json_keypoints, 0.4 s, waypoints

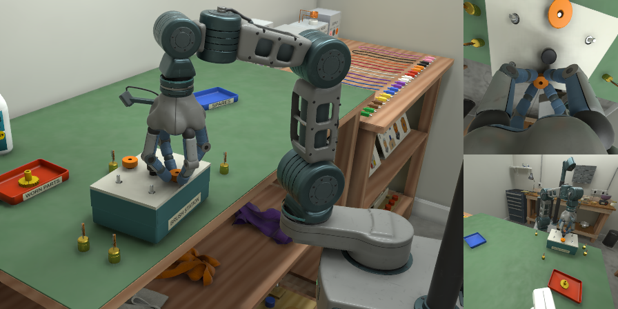R 463 192 1164, -1 0 -100, -68 -73 1, 23, tips 0 -21 156, 21 0 157, 0 21 156, -21 0 157. Base. Camera 150 1064 1653, 21 -87 -44, -97 -26 5
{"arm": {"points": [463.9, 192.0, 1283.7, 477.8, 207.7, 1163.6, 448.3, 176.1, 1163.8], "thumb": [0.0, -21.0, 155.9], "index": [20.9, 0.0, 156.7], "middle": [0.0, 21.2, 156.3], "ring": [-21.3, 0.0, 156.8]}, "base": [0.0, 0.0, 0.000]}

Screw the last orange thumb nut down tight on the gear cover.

{"arm": {"points": [464.0, 191.9, 1287.4, 478.1, 212.2, 1167.3, 448.6, 171.9, 1167.5], "thumb": [0.0, -24.6, 156.0], "index": [24.2, 0.0, 156.9], "middle": [0.0, 24.8, 156.5], "ring": [-24.9, 0.0, 157.1]}, "base": [0.3, 0.0, 0.000]}
